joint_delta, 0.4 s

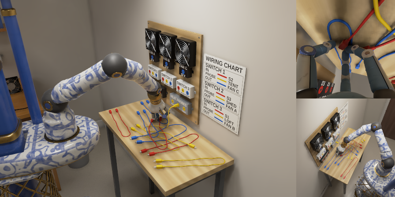R joints 34 56 50 105 -39 25 -126, 570 121 17, 21 39 -90, -92 39 -4, 18, tips 0 -34 147, 6 5 146, -8 4 147. Torso joints 508. Base. Camera 179 -1123 771, 23 87 -44, 96 -28 -4

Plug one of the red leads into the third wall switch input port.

R504495500509500495501499t500500500i501500501m501500500 B500500500
